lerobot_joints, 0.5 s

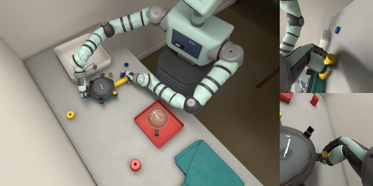R joints 65 56 -40 70 105 -74 -1, 651 -280 87, -1 -1 -100, 76 65 -1, 19, tips 13 23 104, 18 55 105, 4 56 106. L joints 79 18 -83 94 38 -27 21, 411 -213 23, 36 -40 -84, 19 92 -35, 25, tips 14 -20 104, 19 -58 105, 5 -58 105. Torso joints 196. Base. Camera 816 268 979, -37 -31 -88, -66 75 1
{"right_j1.pos": 65.3, "right_j2.pos": 56.0, "right_j3.pos": -40.5, "right_j4.pos": 69.9, "right_j5.pos": 105.0, "right_j6.pos": -73.6, "right_j7.pos": -1.4, "right_grip.pos": 24, "right_thumb_x.pos": 13.0, "right_thumb_y.pos": 23.3, "right_thumb_z.pos": 104.1, "right_index_x.pos": 17.7, "right_index_y.pos": 54.6, "right_index_z.pos": 105.3, "right_middle_x.pos": 3.5, "right_middle_y.pos": 55.8, "right_middle_z.pos": 105.8, "left_j1.pos": 78.6, "left_j2.pos": 17.6, "left_j3.pos": -83.2, "left_j4.pos": 93.9, "left_j5.pos": 38.0, "left_j6.pos": -27.1, "left_j7.pos": 20.6, "left_grip.pos": 31, "left_thumb_x.pos": 13.7, "left_thumb_y.pos": -20.1, "left_thumb_z.pos": 104.2, "left_index_x.pos": 18.8, "left_index_y.pos": -57.9, "left_index_z.pos": 105.2, "left_middle_x.pos": 5.0, "left_middle_y.pos": -58.3, "left_middle_z.pos": 105.3, "t1.pos": 195.9, "forward.pos": 0.0, "left.pos": 0.0, "turn_left.pos": 0.0}

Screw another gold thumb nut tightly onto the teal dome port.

{"right_j1.pos": 70.0, "right_j2.pos": 56.1, "right_j3.pos": -52.6, "right_j4.pos": 84.9, "right_j5.pos": 72.0, "right_j6.pos": -90.2, "right_j7.pos": 91.0, "right_grip.pos": 4, "right_thumb_x.pos": 13.9, "right_thumb_y.pos": 38.2, "right_thumb_z.pos": 100.1, "right_index_x.pos": 17.3, "right_index_y.pos": 44.0, "right_index_z.pos": 102.3, "right_middle_x.pos": 3.4, "right_middle_y.pos": 48.3, "right_middle_z.pos": 103.3, "left_j1.pos": 78.4, "left_j2.pos": 17.3, "left_j3.pos": -83.0, "left_j4.pos": 93.6, "left_j5.pos": 38.0, "left_j6.pos": -27.5, "left_j7.pos": 20.9, "left_grip.pos": 13, "left_thumb_x.pos": 23.8, "left_thumb_y.pos": -72.0, "left_thumb_z.pos": 66.2, "left_index_x.pos": 16.5, "left_index_y.pos": -18.8, "left_index_z.pos": 82.2, "left_middle_x.pos": 4.1, "left_middle_y.pos": -34.2, "left_middle_z.pos": 94.2, "t1.pos": 195.8, "forward.pos": -0.1, "left.pos": -0.1, "turn_left.pos": 0.0}
